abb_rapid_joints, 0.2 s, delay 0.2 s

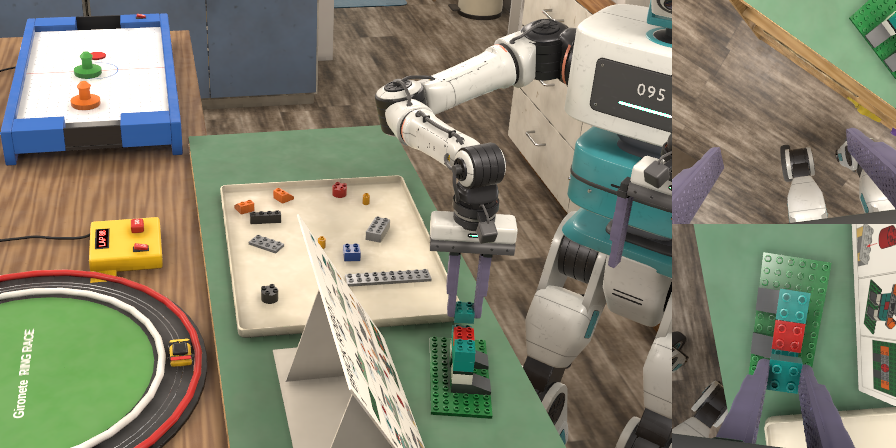R joints 77 27 -76 89 79 -98 27, 495 -117 115, 0 0 -100, 55 -84 0, 30. L joints 107 39 -89 108 -74 97 -110, 414 151 253, 0 0 -100, 0 -100 0, 128. Torso joints 330. Base. Camera 1664 483 1042, -69 -51 -51, -60 80 2
T_ROB_R: MoveAbsJ [77.4,27.1,-76.0,89.1,78.7,-97.9,26.8], vmax, fine, tool0;
T_ROB_R: g_MoveTo 30.3;
T_ROB_L: MoveAbsJ [106.9,39.3,-88.7,107.6,-73.9,97.4,-110.5], vmax, fine, tool0;
T_ROB_L: g_MoveTo 128.0;
Set_torso [329.7];
Set_base [0.0,0.0,0.0];

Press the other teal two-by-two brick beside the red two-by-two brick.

T_ROB_R: MoveAbsJ [76.3,27.1,-76.5,89.0,77.6,-96.6,26.7], vmax, fine, tool0;
T_ROB_R: g_MoveTo 0.2;
T_ROB_L: MoveAbsJ [106.8,39.4,-88.7,107.6,-73.9,97.3,-110.5], vmax, fine, tool0;
Set_base [0.0,-0.1,0.0];
